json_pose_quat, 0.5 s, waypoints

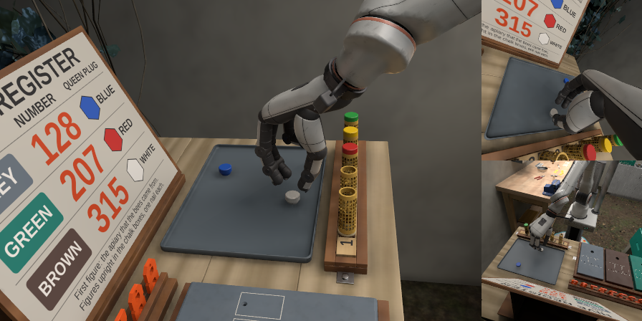R 624 -143 58, 3 -2 -100, 90 -44 3, 25, tips 21 43 176, 34 90 178, 9 90 178, -14 57 93, -30 55 84. Camera 479 542 498, 28 -82 -50, -96 -27 -9
{"arm": {"position": [0.624, -0.143, 0.058], "rotation": [0.015, 0.847, 0.531, 0.008], "gripper": 0.025, "thumb": [0.021, 0.043, 0.176], "index": [0.034, 0.090, 0.178], "middle": [0.009, 0.090, 0.178], "ring": [-0.014, 0.057, 0.093], "little": [-0.030, 0.055, 0.084]}}

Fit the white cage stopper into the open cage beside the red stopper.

{"arm": {"position": [0.624, -0.143, 0.026], "rotation": [0.016, 0.847, 0.531, 0.010], "gripper": 0.026, "index": [0.034, 0.089, 0.178], "little": [-0.030, 0.056, 0.084]}}
